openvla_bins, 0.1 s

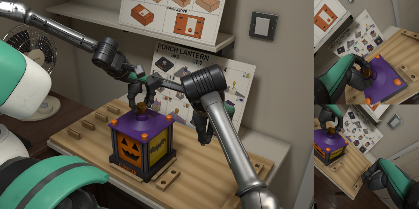R 109 78 723, 0 85 52, 42 -47 78, 0, tips 15 40 123, 23 47 125, 6 49 124, -10 42 61, -21 40 54. L -49 4 943, 0 86 51, -67 38 -64, 35, tips 15 -22 124, 24 -72 125, 6 -72 125, -10 -40 66, -21 -39 59. Base. Camera 1556, 0 -86 -52

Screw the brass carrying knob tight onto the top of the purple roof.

128 128 128 128 128 128 0 128 128 128 128 128 128 128 128 128 128 128 128 128 128 128 128 128 128 129 92 107 93 128 128 128 128 128 128 128 128 128 128 128 128 128 128 128 128 128 128
